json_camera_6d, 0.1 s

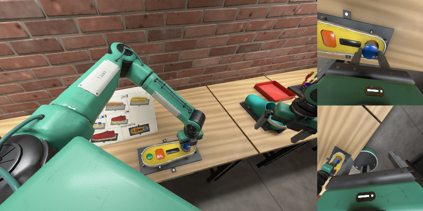R 443 102 490, 0 68 73, 88 35 -33, 110. L 146 204 672, 0 68 73, 97 -18 17, 48. Base. Camera 712, 0 -68 -73
{"right": {"position": [0.443, 0.102, 0.490], "rotation": [0.481, -0.643, 0.596, 0.877, 0.352, -0.328], "gripper": 0.110}, "left": {"position": [0.146, 0.204, 0.672], "rotation": [-0.248, -0.707, 0.663, 0.969, -0.181, 0.169], "gripper": 0.048}, "base": [0.000, 0.000, 0.000]}

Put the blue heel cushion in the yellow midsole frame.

{"right": {"position": [0.443, 0.102, 0.490], "rotation": [0.481, -0.643, 0.596, 0.877, 0.352, -0.328], "gripper": 0.110}, "left": {"position": [0.146, 0.205, 0.674], "rotation": [-0.248, -0.707, 0.663, 0.969, -0.181, 0.169], "gripper": 0.045}, "base": [0.000, 0.000, 0.000]}
